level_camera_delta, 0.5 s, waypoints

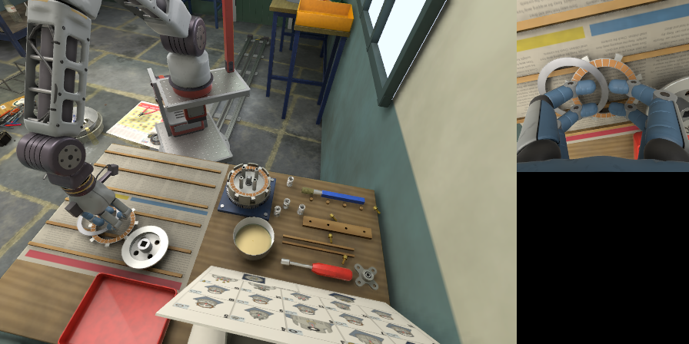R -355 606 316, 5 100 -2, 94 -5 -34, 16, tips 19 -16 130, 18 16 131, -18 16 130, -18 -16 131. Camera 626, 4 77 64, 100 -5 0

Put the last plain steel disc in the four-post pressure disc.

R500513500499500500495t500504500i500497500m500496500r500504500
